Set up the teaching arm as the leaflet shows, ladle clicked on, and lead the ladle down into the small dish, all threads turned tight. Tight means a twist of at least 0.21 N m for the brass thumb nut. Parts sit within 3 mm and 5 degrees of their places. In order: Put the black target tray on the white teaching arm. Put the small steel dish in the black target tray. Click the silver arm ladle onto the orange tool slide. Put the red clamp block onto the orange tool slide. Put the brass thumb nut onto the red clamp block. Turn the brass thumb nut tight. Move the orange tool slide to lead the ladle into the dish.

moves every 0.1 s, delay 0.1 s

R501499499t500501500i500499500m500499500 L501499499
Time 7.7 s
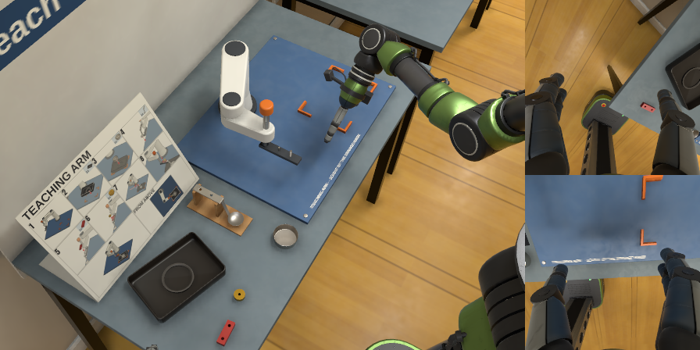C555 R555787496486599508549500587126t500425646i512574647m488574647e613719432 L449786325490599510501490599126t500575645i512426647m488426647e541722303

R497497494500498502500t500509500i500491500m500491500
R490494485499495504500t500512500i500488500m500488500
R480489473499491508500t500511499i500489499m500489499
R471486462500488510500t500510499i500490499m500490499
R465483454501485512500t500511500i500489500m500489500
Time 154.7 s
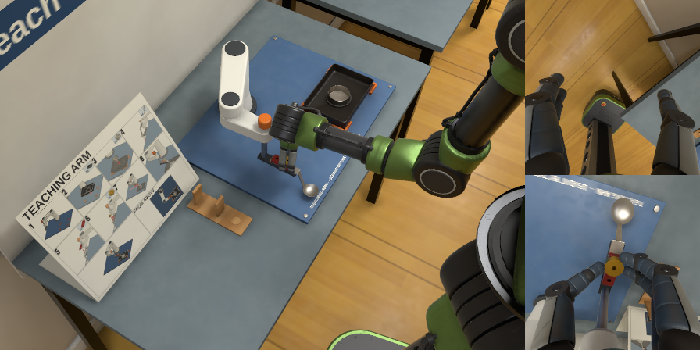C555 R521799471500600499483499401023t500480644i512518646m488521646e592724414 L439783301488599508481490598126t500575645i512426647m488426647e533719298

R499499500501465500500t500493501i500508500m500504500
R500499500501467500500t500495501
R500499500501477500500t500497501i500503500
hold
hold
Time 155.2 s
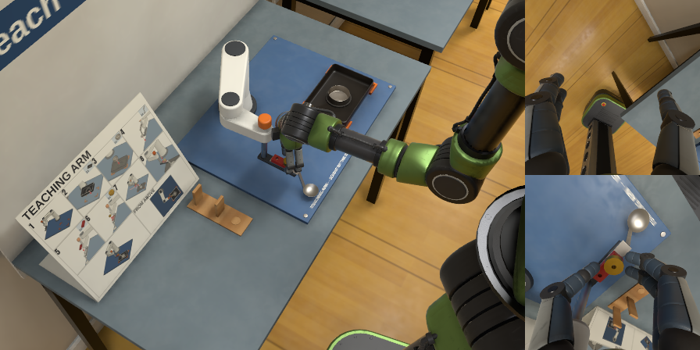C555 R520798471501600501529500404035t500473645i512526646m488525646e598724411 L439783301488599508481490598126t500575645i512426647m488426647e533719298

hold
hold
Rt500508500i500492500m500492500
R500500499t500512500i500489500m500489500
Rt500508500i500493500m500493500
Rt500508497i500494498m500495498
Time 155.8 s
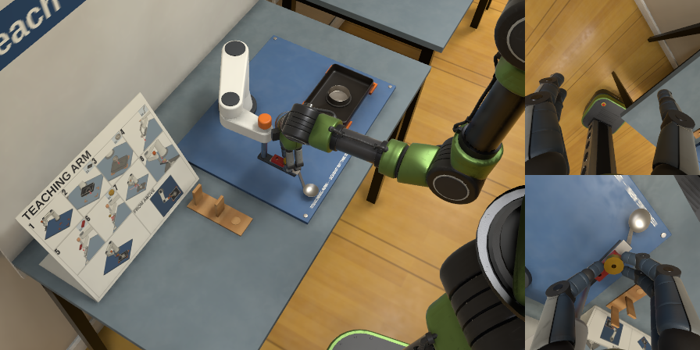C555 R520798471501600501530501405021t500480646i512520647m488518646e598724411 L439783301488599508481490598126t500575645i512426647m488426647e533719298

Rt500519491i500485494m500487495
Rt500529483i500476489m500479490
Rt500527486i500478491m500481492
Rt500529484i500475489m500479491
hold
Ri500474488m500480491
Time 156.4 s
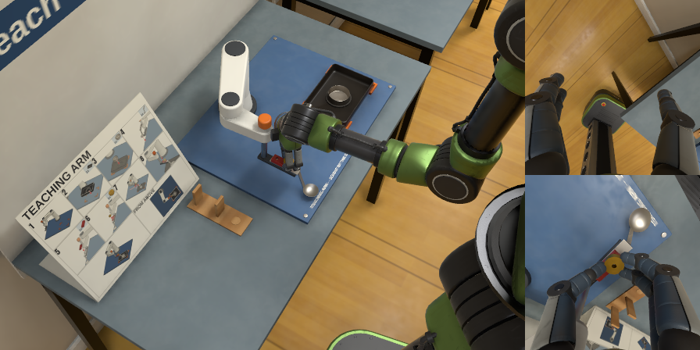C555 R520799471501600501530500405016t500483644i512519646m488515645e598724411 L439783301488599508481490598126t500575645i512426647m488426647e533719298

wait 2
R501499500500506501500
R501499500500512501500
R502499500500517500500
R502499500500518500500
R502499499500518500500
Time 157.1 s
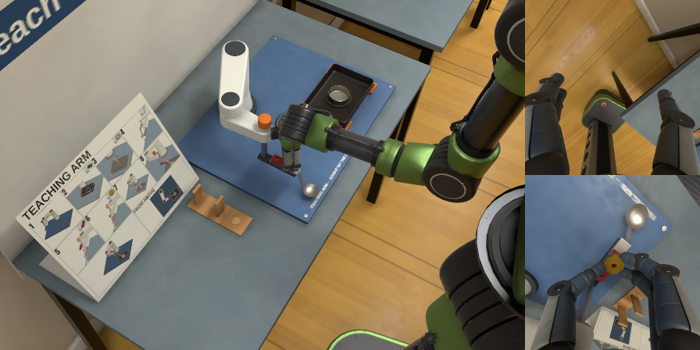C555 R520799471500600500517500401016t500483644i512519646m488514645e597724412 L439783301488599508480490598126t500575645i512426647m488426647e533719298

R502499499500517500500
R502499499500512500500
hold
R503499499500503500500i500473487m500487494
hold
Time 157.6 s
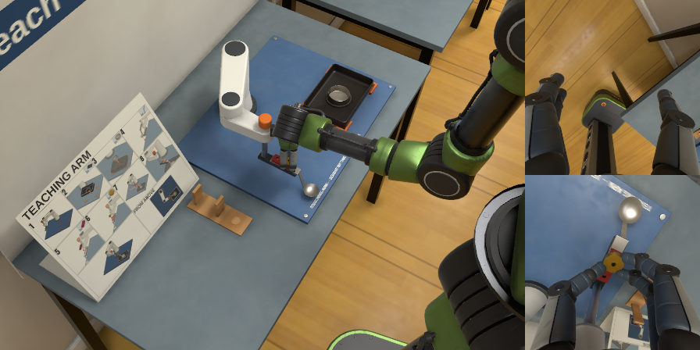C555 R520799472500600500499500400014t500483644i512519646m488510643e594724413 L438783301488599508481490598126t500575645i512426647m488426647e533719298

hold
R503499498500507500500
R503499498500513500500
R503499498500517500500
R503499499500517499500
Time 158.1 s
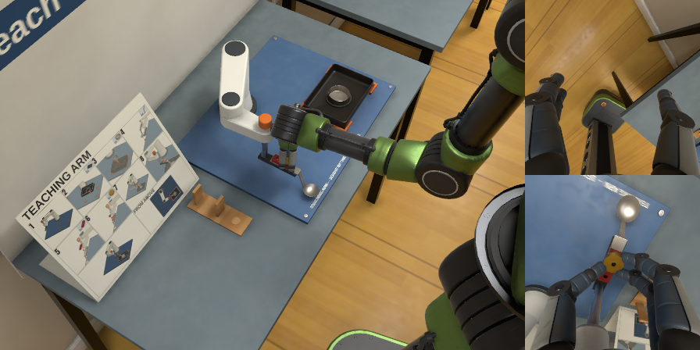C555 R520799472500600500490500401014t500483644i512519646m488511644e593724414 L439783301488599508481490598126t500575645i512426647m488426647e533719298

R503499499500513499500
hold
hold
hold
R502499499500506500500
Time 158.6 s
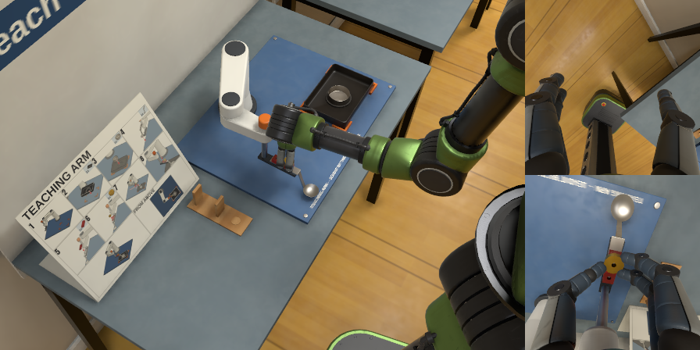C555 R520799472500600500477500403015t500483644i512519646m488513644e591724415 L439783301488599508481490598126t500575645i512426647m488426647e533719298

R502499499500511500500
R502499498500515500500
R502499499500515500500
R502499499500511500500
R502499499500507500500
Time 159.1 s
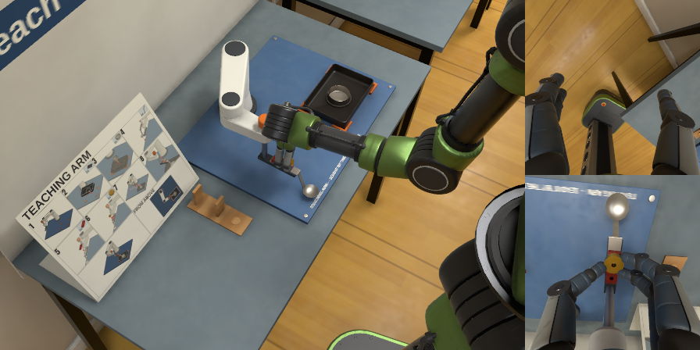C555 R520799472500600500462500408015t500484644i512519646m488513644e588723416 L439783301488599508481490598126t500575645i512426647m488426647e533719298

hold
hold
Ri500472486m500486494
R501499499500500500500
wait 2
R502499499i500471486m500489495
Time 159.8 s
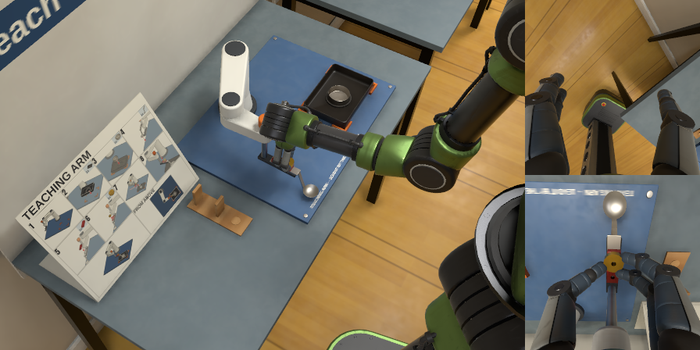C555 R519799472500600500458500409014t500484643i512520646m488510644e587723417 L439783301488599508481490598126t500575645i512426647m488426647e533719298

Rt500524488i500475489m500492497
Rt500510496i500489496m500497499
Rt500499500i500500501m500501500
Rt500498500i500501500m500502500
Rt500497500i500503500m500503500
Rt500497500i500504499m500505500
Rt500493501i500506500m500513502
Rt500492501i500503500m500516502
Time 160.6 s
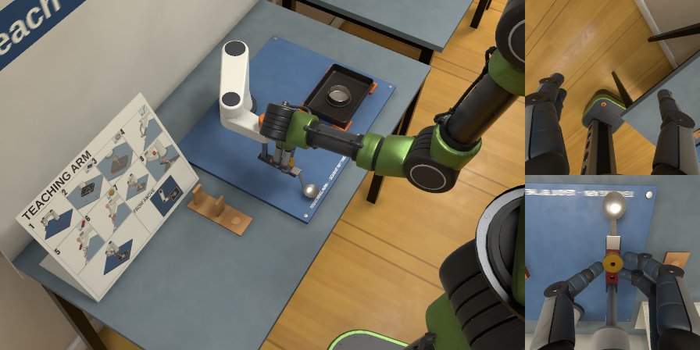C555 R520799471500600500458500409023t500479644i512524646m488514644e587723417 L439783301488599508481490598126t500575645i512426647m488426647e533719298

Rt500494501i500502501m500512502
Rm500505501
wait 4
R501499501
R500499501
hold
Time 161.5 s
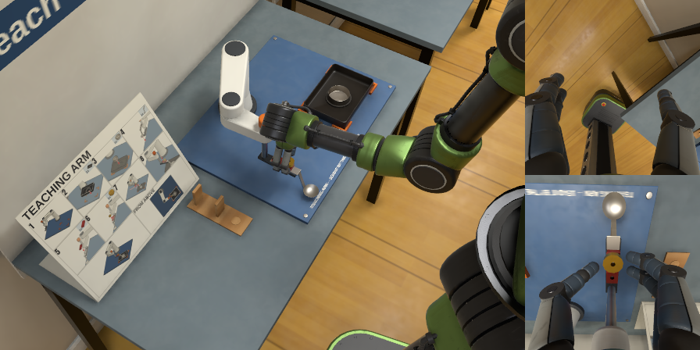C555 R520799471500600500458500409038t500472645i512527647m488527646e587723417 L439783301488599508481490598126t500575645i512426647m488426647e533719298

hold
hold
R502500499500499500500t500501501i500499500m500499501
R503500498500496500500t500502500i500497499m500498500
R503500498500486500500t500500501i500499500m500500501
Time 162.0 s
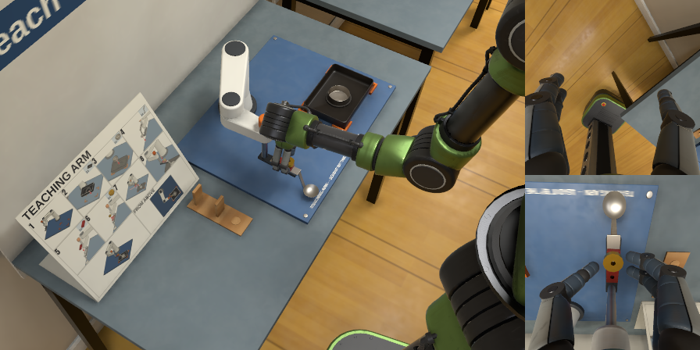C555 R520799472500600500459500409037t500472646i512527647m488527647e587723417 L439783301488599508481490598126t500575645i512426647m488426647e533719298

R503499498500474500500t500500499m500499500
R503499499500465500500t500499500
R502499499500462500500
R502500499500461501500
R501500499500462501500
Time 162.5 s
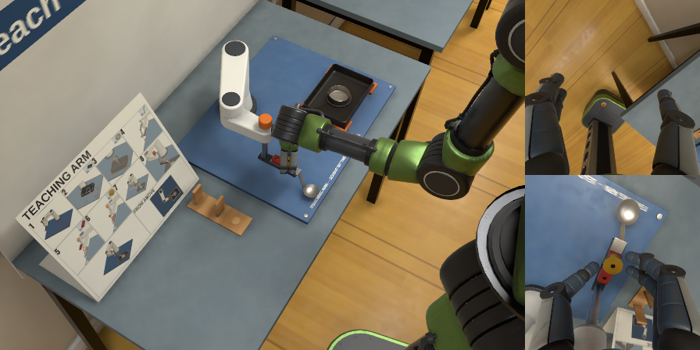C555 R520798471501600500500500400036t500472645i512526647m488526647e593724413 L439783301488599508481490598126t500575645i512426647m488426647e533719298

R501499500500473501500t500501500
hold
hold
hold
hold
hold
